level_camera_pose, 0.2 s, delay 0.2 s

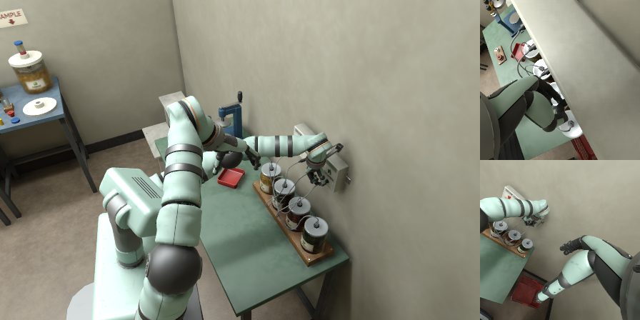R -24 585 600, 0 100 0, 97 0 24, 81, tips 13 -10 103, 18 89 104, 3 90 105. L 271 919 840, 42 82 -39, 48 -57 -67, 0, tips 12 -32 89, 16 -45 92, 6 -38 53. Base. Camera 1981, -1 68 73, 100 2 0
R494646400500600500597500524081t500500500i500500500m500500500 L568730460542582461548443433000t500500500i500500500m500500500 B500500500

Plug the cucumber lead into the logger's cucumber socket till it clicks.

R496647401500600500597500524081 L567730460542582461547444432000t505487492i504517488
